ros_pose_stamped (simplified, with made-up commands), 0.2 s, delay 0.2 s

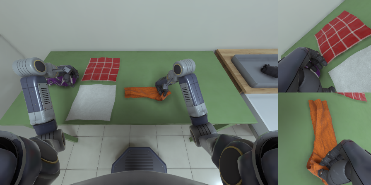R 458 -143 866, -20 -24 -95, 64 71 -31, 0, tips 15 37 124, 20 53 126, 2 49 126, -13 47 122, -28 49 110. L 508 374 932, 0 0 -100, -100 0 0, 52, tips 15 -14 124, 21 -80 125, 4 -80 125, -13 -81 122, -27 -83 109. Base. Head 0 56. Camera 104 1 1411, 56 0 -83, 0 -100 0
right_pose: {position: {x: 0.4583, y: -0.1435, z: 0.8656}, orientation: {x: -0.353, y: -0.923, z: 0.147, w: 0.052}}
right_gripper: {position: 0.0000}
right_thumb: {thumb_x: 0.0152, thumb_y: 0.0366, thumb_z: 0.1244}
right_index: {index_x: 0.0198, index_y: 0.0526, index_z: 0.1260}
right_middle: {middle_x: 0.0017, middle_y: 0.0488, middle_z: 0.1265}
right_ring: {ring_x: -0.0128, ring_y: 0.0472, ring_z: 0.1218}
right_little: {little_x: -0.0278, little_y: 0.0491, little_z: 0.1097}
left_pose: {position: {x: 0.5078, y: 0.3742, z: 0.9320}, orientation: {x: 0.706, y: -0.708, z: 0.000, w: 0.002}}
left_gripper: {position: 0.0518}
left_thumb: {thumb_x: 0.0151, thumb_y: -0.0136, thumb_z: 0.1240}
left_index: {index_x: 0.0211, index_y: -0.0804, index_z: 0.1251}
left_middle: {middle_x: 0.0037, middle_y: -0.0803, middle_z: 0.1252}
left_ring: {ring_x: -0.0126, ring_y: -0.0806, ring_z: 0.1215}
left_little: {little_x: -0.0273, little_y: -0.0828, little_z: 0.1095}
base: {forward: 0.0000, left: 0.0000, turn_left: 0.000}
head: {pan: -0.001, tilt: 0.978}

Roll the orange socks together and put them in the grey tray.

right_pose: {position: {x: 0.4762, y: -0.1263, z: 0.8621}, orientation: {x: -0.301, y: -0.908, z: 0.278, w: 0.089}}
right_thumb: {thumb_x: 0.0193, thumb_y: 0.0709, thumb_z: 0.1073}
right_index: {index_x: 0.0195, index_y: 0.0314, index_z: 0.1161}
right_middle: {middle_x: 0.0050, middle_y: 0.0380, middle_z: 0.1196}
right_ring: {ring_x: -0.0127, ring_y: 0.0476, ring_z: 0.1217}
right_little: {little_x: -0.0278, little_y: 0.0499, little_z: 0.1096}
left_pose: {position: {x: 0.5077, y: 0.3743, z: 0.9319}, orientation: {x: 0.706, y: -0.708, z: 0.000, w: 0.003}}
left_gripper: {position: 0.0522}
left_thumb: {thumb_x: 0.0152, thumb_y: -0.0131, thumb_z: 0.1237}
left_index: {index_x: 0.0211, index_y: -0.0814, index_z: 0.1245}
left_middle: {middle_x: 0.0037, middle_y: -0.0807, middle_z: 0.1246}
left_ring: {ring_x: -0.0127, ring_y: -0.0808, ring_z: 0.1211}
left_little: {little_x: -0.0272, little_y: -0.0830, little_z: 0.1094}
